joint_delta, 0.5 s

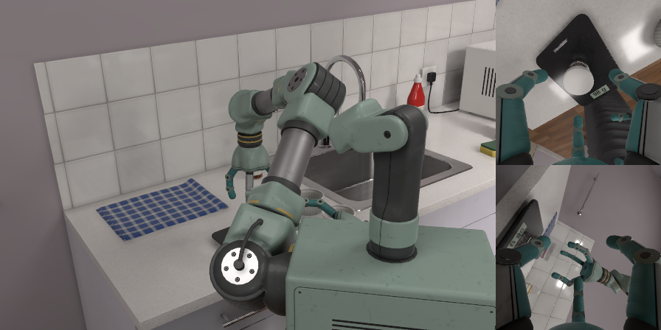R joints 42 11 -51 113 -116 43 145, 414 191 130, 5 100 1, 0 -1 100, 95, tips 0 -55 147, 48 28 146, -48 28 146. L joints 131 -15 136 89 23 77 -120, 526 316 133, 0 0 -100, 62 -79 0, 107, tips 0 60 147, 51 -30 147, -56 -33 147. Torso joints 334. Camera -634 41 735, 89 22 -39, 22 -97 -4

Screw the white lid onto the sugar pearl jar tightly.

R500500500498503500498499t500500500i500500500m500500500 L581502481522422566468504t500503500i503498500m501501500
